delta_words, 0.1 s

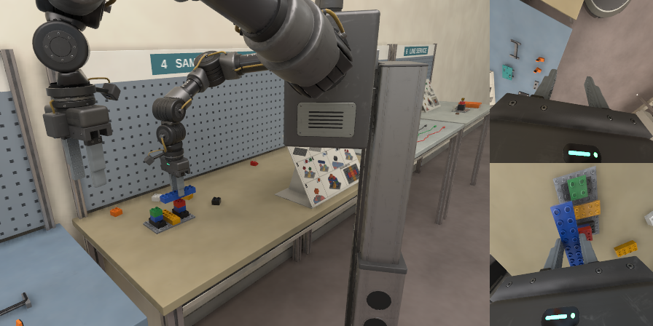R -247 458 1052, 1 100 0, -70 1 72, 31. L -275 195 526, 0 100 0, 83 0 -56, 54. Base. Camera 575, -1 32 95, 100 3 0

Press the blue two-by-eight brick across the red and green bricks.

R left 34 down 5 away 2 tipaway 0 close 30 L right 0 B500500500
